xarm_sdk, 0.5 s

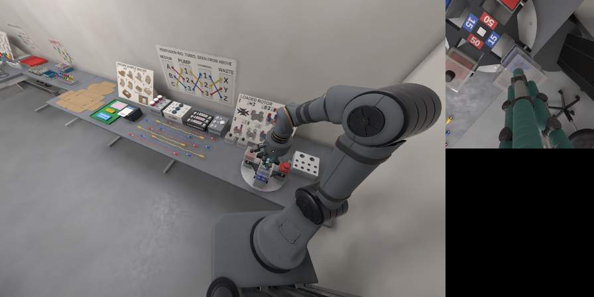R 377 -65 1024, 1 0 -100, -58 -81 0, 19. Base. Camera 14 165 1632, 61 -3 -79, -5 -100 0
arm.set_servo_cartesian([376.6, -65.2, 1023.6, -179.8, -0.7, -35.7])
arm.set_gripper_position(124)
base.move(0.0, 0.0, 0.0)

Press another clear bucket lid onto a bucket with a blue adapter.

arm.set_servo_cartesian([376.1, -64.9, 1013.9, -179.9, -0.6, -35.4])
arm.set_gripper_position(81)
base.move(0.0, -0.1, 0.0)
